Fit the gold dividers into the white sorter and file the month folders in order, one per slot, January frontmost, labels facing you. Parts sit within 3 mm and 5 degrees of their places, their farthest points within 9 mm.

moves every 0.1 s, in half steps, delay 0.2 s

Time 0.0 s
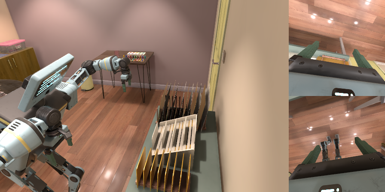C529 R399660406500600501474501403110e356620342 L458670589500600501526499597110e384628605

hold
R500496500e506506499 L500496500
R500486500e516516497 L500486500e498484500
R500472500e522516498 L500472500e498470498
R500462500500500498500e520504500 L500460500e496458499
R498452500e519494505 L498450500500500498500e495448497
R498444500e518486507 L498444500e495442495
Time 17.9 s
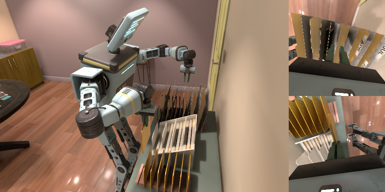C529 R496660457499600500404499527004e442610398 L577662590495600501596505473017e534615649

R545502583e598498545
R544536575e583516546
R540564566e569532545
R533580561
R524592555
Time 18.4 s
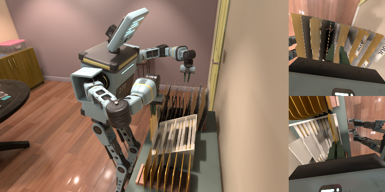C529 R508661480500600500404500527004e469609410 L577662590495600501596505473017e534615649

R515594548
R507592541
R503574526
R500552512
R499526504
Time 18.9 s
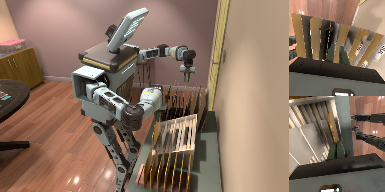C529 R512685493500600500404500527004e481622421 L577662590495600501596505473017e534615650

hold
hold
hold
R502504500
R504508499
R502510500
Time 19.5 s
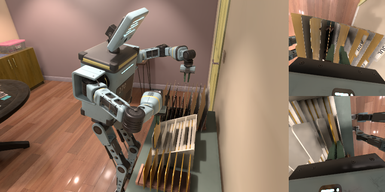C529 R512690494500600500404500527004e482627423 L577662590495600501596505473017e534615650

R502510502
R502510502
R502510502
R504510499
R504510499
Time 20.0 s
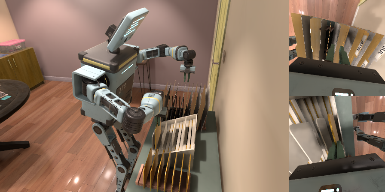C529 R513693494500600500404500527004e482628424 L577662590495600501596505473017e534615650

R504508499502500500500
R502508500
R502510498
R500512500
R500512500
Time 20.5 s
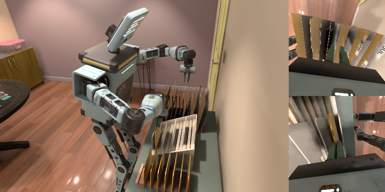C529 R514696494500600501404499527004e482630424 L577662590495600501596505473017e534615650

R500512500
R500512500
R500512500
R500512500
R500512500
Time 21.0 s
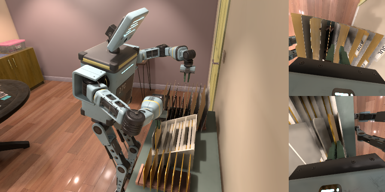C529 R513699494500600501404499527004e481631424 L577662590495600501596505473017e534615650

R500514500
R500518500 L500502500
R500520500
R500516500
hold
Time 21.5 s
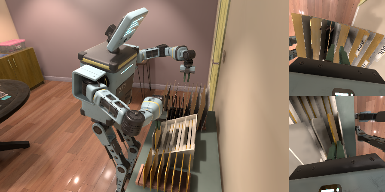C529 R513701494500600502404499527004e481632424 L577662590495600501596505473017e534615650

hold
R500508500
R500504500498500500510
R500502500498500500505e504494501
R500502500500500500500e504494501
hold
R498496500
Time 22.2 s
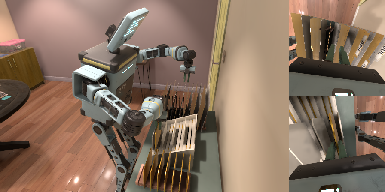C529 R514701494500600501404499527012e482632424 L577662590495600501596505473017e534615650

R498480500
R500466500
R500460500
R500462500500500500492
R502478500
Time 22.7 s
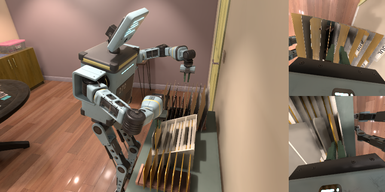C529 R513697494500600501404500527008e482630424 L577662590495600501596505473017e534615650

R506494499
hold
hold
hold
hold
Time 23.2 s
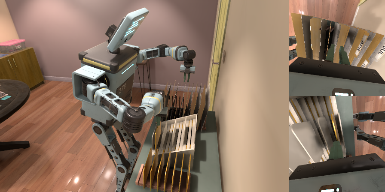C529 R514692494500600501404499527000e482627423 L577662590495600501596505473017e534615650

hold
R500502500
R500508500
R500512500
R500512500
R500512500
R498512500
R498512500
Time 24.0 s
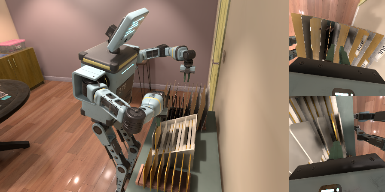C529 R514694494500600501404500527000e482628424 L577662590495600501596505473017e534615650

R500500500
R500500500
hold
hold
hold
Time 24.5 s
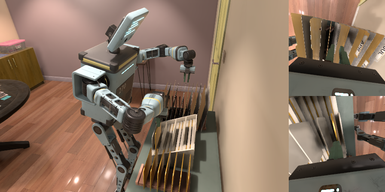C529 R514695494500600501404499527000e482629424 L577662590495600501596505473017e534615650

hold
R500502500
R498508500
R498512500
R498518500
R498522500
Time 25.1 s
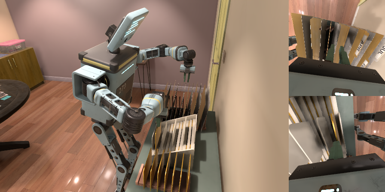C529 R514695494500600501404500527000e482629424 L577662590495600501596505473017e534615650

R498526500
R498532500
R496536501
R500500500 L502502500
hold
R504502499
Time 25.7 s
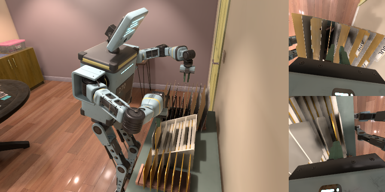C529 R514695494501600501404500527000e482629424 L577662590495600501596505473017e534615650

hold
hold
hold
R498508500
R498516500
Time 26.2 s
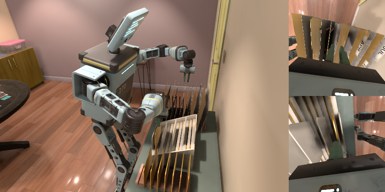C529 R514695494500600501404500527000e482629424 L577662590495600501596505473017e534615650

R498524500
R498528500
R498530500
L504500499
hold
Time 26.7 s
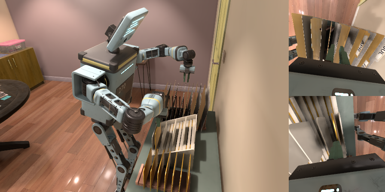C529 R514695494500600501404500527000e482629424 L577662590495600501596505473017e534615650

hold
R498534500
R498536500
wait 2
R498520500
R498502500
R498484498
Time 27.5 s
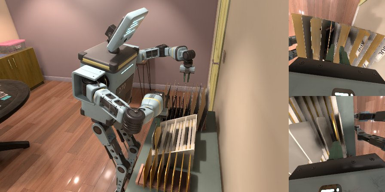C529 R514695494500600501404500527000e482629424 L577662590495600501596505473017e534615650

R496466491500498500515
R489462459
R481472428
R473484407500500502500
R472494399
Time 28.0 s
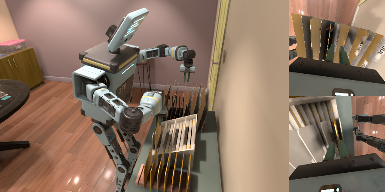C529 R512688488499600501403499526015e480626420 L577662590495600501596505473017e534615650

R472500399500500502500e413480445
R472500399500500502500
R470498400500500502500
R470502400501500504500
R472502401
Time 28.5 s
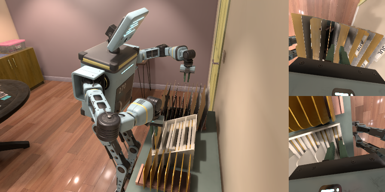C529 R505686461499600501403498526015e457620404 L577662590495600501596505473017e534615650

R472504401
R473510405500500502500
R474516413
R483522440
R490526469498500502500
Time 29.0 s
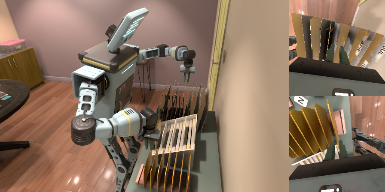C529 R498688434497600502403496526015e434618397 L577662590495600501596505473017e534615650

R496518489
R499506496
hold
hold
R500510500e504496499
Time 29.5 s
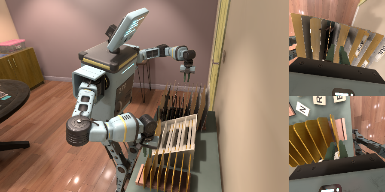C529 R496692427496600501403496526015e428618397 L577662590495600501596505473017e534615650

R500522500
R500530500
R498534500
R498530500
R498518500
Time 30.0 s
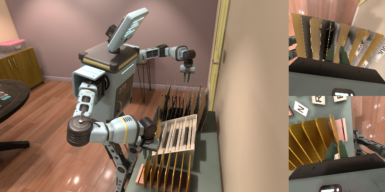C529 R495697427496600501404496526015e429619397 L577662590495600501596505473017e534615650

R500508502
hold
hold
R500500500500500500485
hold
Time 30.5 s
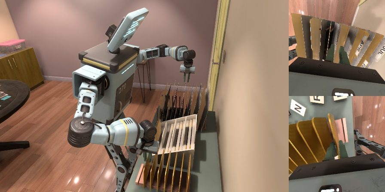C529 R495700428496600501404496526015e430620397 L577662590495600501596505473017e534615650

hold
hold
R500498500
R500480500
R500458500
R500434500500500498500
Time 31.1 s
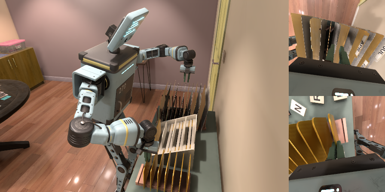C529 R495700428496600501404496526004e430620397 L577662590495600501596505473017e534615650

R496418503
R497406509499500496500
R502404520499500494500
R511408539e516470499
R522416553e543470502
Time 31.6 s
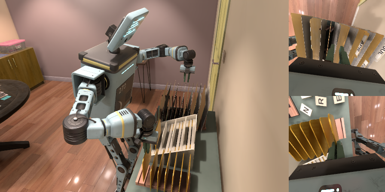C529 R495682428498600501403498526004e426615397 L577662590495600501596505473017e534615650

R528424564e560474505
R531432572e571476510
R533448581e582478516
R534460587e587478523
R537476593e593484530
